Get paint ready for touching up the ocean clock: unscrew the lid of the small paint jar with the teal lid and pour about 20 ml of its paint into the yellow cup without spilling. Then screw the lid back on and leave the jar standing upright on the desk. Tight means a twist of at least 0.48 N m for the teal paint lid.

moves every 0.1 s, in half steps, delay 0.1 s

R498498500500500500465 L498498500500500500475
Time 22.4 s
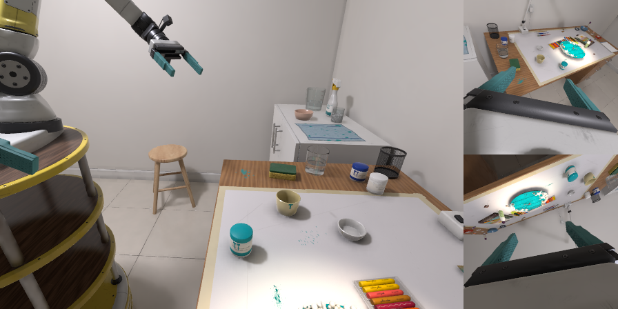C525 R439534298590543497509489599110e347428327 L465518455564553444435498424110e361428462

R508502508505502503500 L501504494
R525508519512506507500 L504514481500502498500
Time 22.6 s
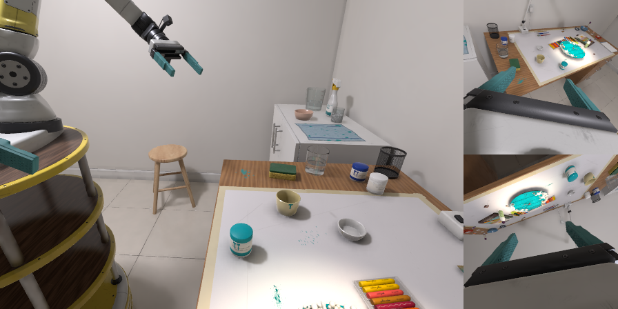C525 R440535298590544497509488599110e346427327 L465518455564553444435498424110e361428462

R544514529519510510500 L509522469497504497500
R556520538524514513500 L511530460497504497500
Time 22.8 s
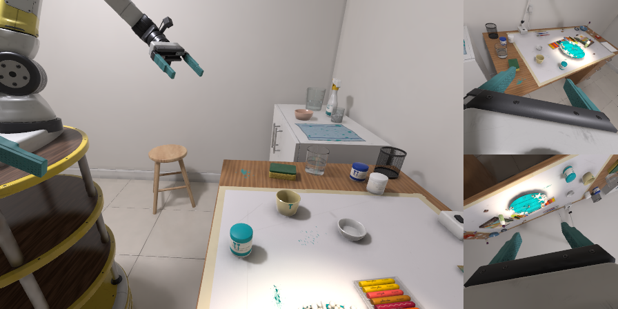C525 R443536300588547497513483598080e347427328 L466521453564552443434499425099e362428463

R560522543527516516500 L514534454497504497500
R558522544527516516500 L515538449497504497500
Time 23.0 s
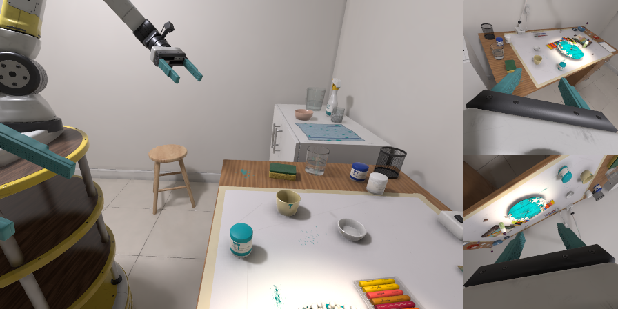C525 R450538305585552497519475595075e350428328 L468524448563551442433499426085e365429464

R557522542527518516500 L514538447495506497500
R557522540527520516500 L516540447497506497500
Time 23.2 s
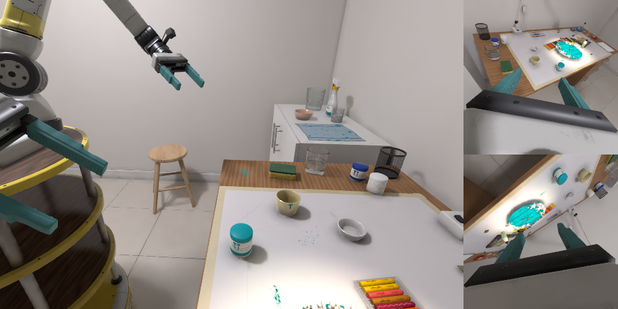C525 R457541310582557497527466590075e354429328 L470529442563549440432498427085e369430464

R555522540525520517500 L516540447497506497500
R551522539525520517500 L516540447497504497500
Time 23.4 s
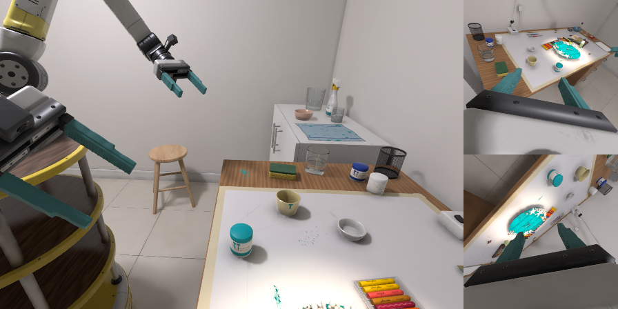C525 R463544314578563497536460584075e358430328 L472533436562548438430498429085e374432465

R549522540525520517500e555514514 L516538447495504497500
R548524536523522517500e559514523 L516540447495506497500
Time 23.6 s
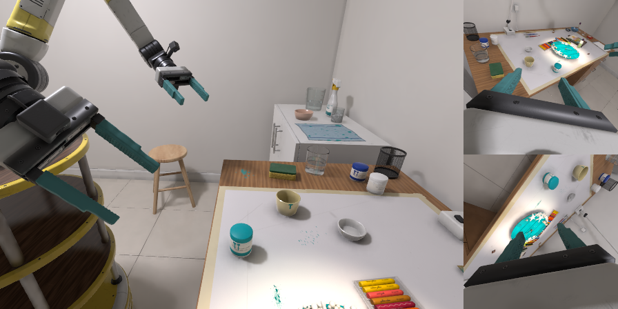C525 R469546318573568497545455577075e363431328 L474538430561546436429498430085e379435466

R548524536523522517500e559516525 L516540449497506495500
R545522534522522515500 L516538447497504495500
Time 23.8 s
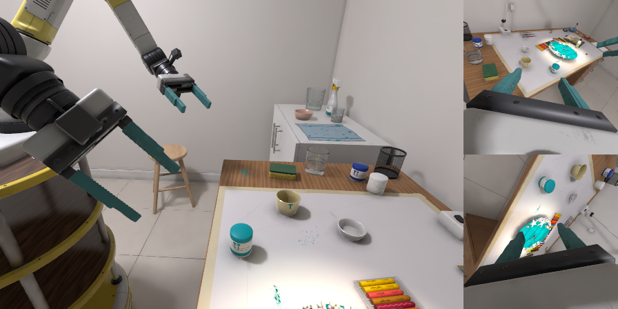C525 R475549323568573498554452569075e369432330 L476542425560545434427498432085e385438467

R542522531520524516500 L514538447497504497500
R540524529519526518500 L514540447497506497500
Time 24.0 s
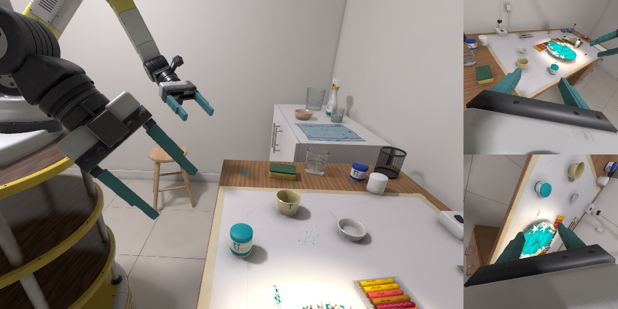C525 R480552326563577498563450560075e375434332 L478547419560543432426498433085e390441467

R540524529519526518500e556528509 L516540447497506497500
R540524528518526516500e551532500 L516540447495504497500
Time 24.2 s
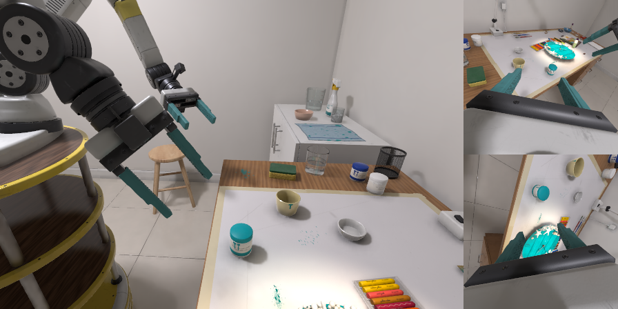C525 R485555330557582498572451549075e381436334 L480551413559541430424498435085e396445467

R535524525516526517500e551534498 L516538445495504497500
R533524527516526517500e551536500 L516540447497506497500
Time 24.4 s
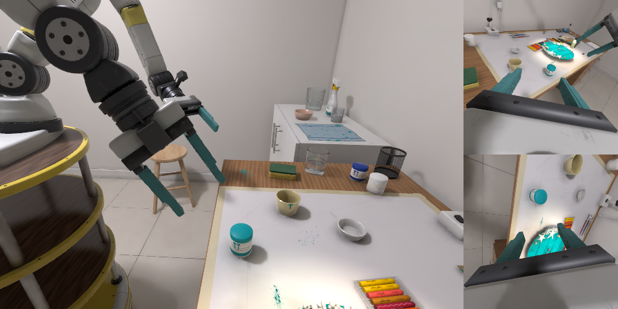C525 R489558332552586498579453538075e386440335 L482556407558539429423498436085e402450466

R533524525516528515500e551538498 L516540449497506495500
R531526525514528515500e551542498 L514540447497504495500
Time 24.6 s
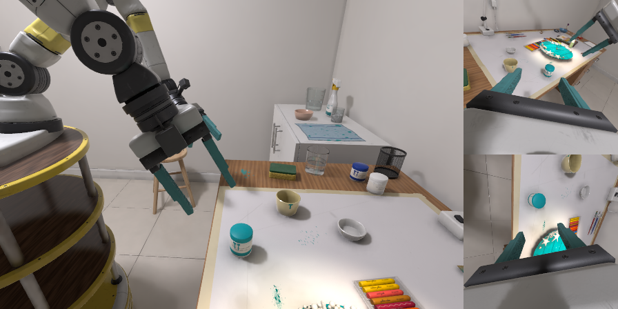C525 R493561336546589498586456527075e391443335 L484561401557538427421498438085e407454465

R528526522512528518500e551546498 L514538447497504497500
R526524523512530518500e551548498 L516538445497506497500
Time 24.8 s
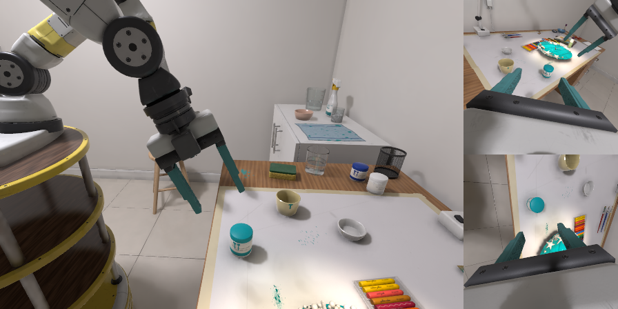C525 R496564338540592498591461515075e396447334 L486565395556536426420499439085e413460463

R526524521512530516500e549550497 L516540447497506497500
R523526519512530516500e549554498 L514540447497506497500
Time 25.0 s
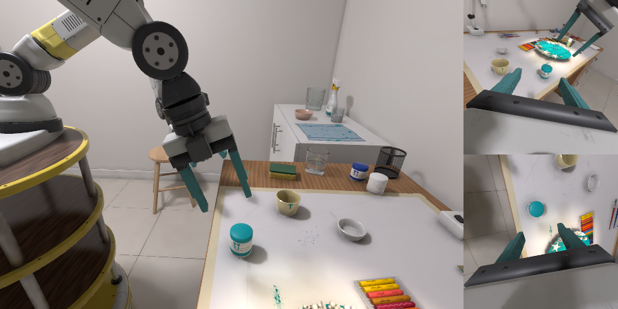C525 R499566341533594498594467503075e402452334 L488570389555534424419499441085e418465461

R521526518510530516500e549556500 L516540449495504497500
R521526518508530517500e548560501 L516540449495504497500
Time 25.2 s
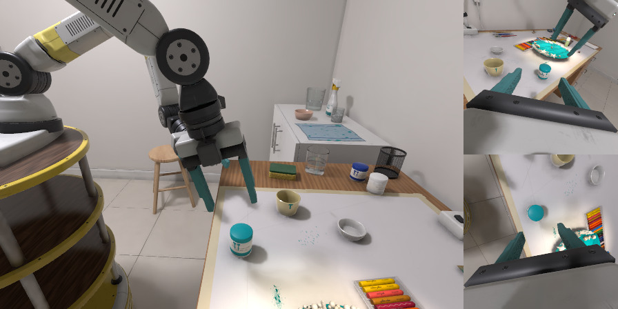C525 R502570343527596499596473490075e406457334 L490574384553533422418499443085e422471459

R518526516508530517500e548564503 L516540449497504497500
R516526515506530517500e546566503 L517540451499504496500
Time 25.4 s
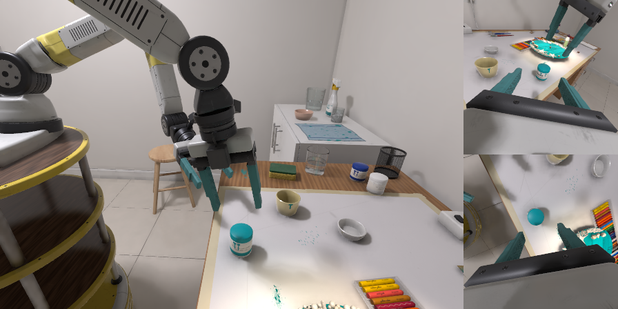C525 R505573344521598499596480479075e411463334 L492579378553531421417499445085e426477456

R514526515506530517500e543568506 L516540455
R511526512504530516500e541570507 L517540461
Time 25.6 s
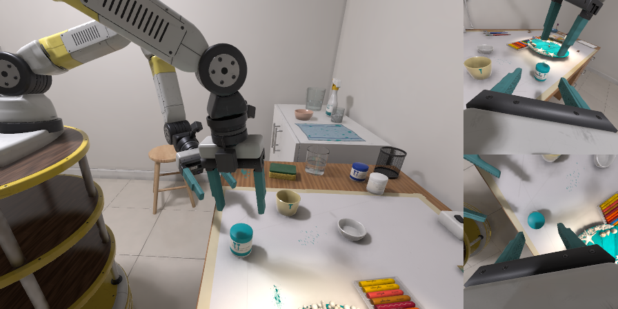C525 R506576346514599499594487467075e416469335 L494583372552530420416500446085e429482453

R507522511503526514500e537566508 L516536465498500500500
R506518509503524512500e530562507 L516532472
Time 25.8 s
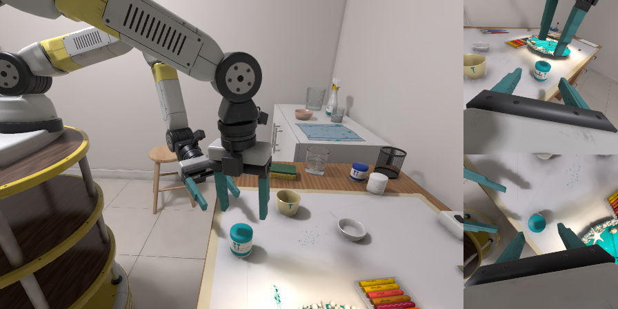C525 R508578347508600500590493457075e420476335 L497588368552530420416500446085e432487450

R504516507500520510500e527556508 L513526476500500498500
R501512506500514508500e521548509 L509520479
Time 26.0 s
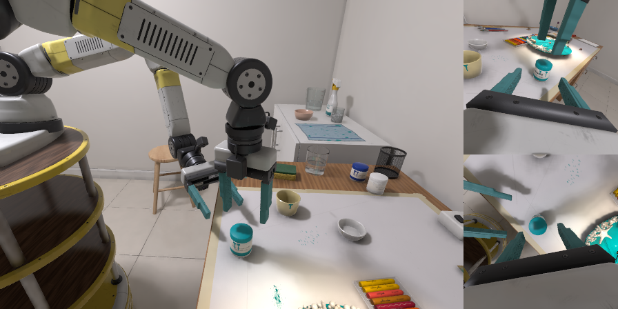C525 R509580348503600500586497449075e423482336 L498591365551529419416499446085e434492448

R499506504501508506500e514534507 L505512488
R498502500500504502500e509520504 L501504496
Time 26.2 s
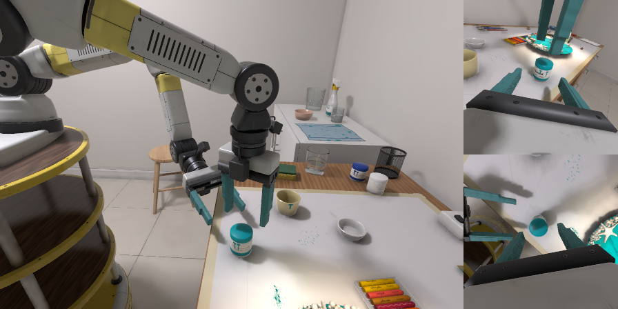C525 R509582349501600500584499446075e425486336 L499593363552529419416500446085e435495446

hold
L498498500
